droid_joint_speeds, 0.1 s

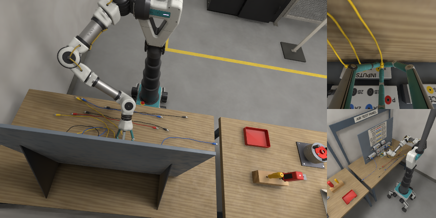R joints 70 35 -117 102 7 -60 48, 666 -96 857, 72 1 -69, 33 87 36, 13, tips 0 -11 199, 9 8 198, -13 8 199. Torso joints 456. Base. Camera 911 23 1964, -45 7 -89, -10 99 13

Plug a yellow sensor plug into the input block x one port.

[0.00, -0.04, 0.03, -0.14, 0.05, 0.10, -0.05, 1.00, 0.000, 0.000, 0.000, 0.000, 0.000, 0.000, 0.000, 0.000, 0.000, 0.000, 0.000, 0.000, 0.00]
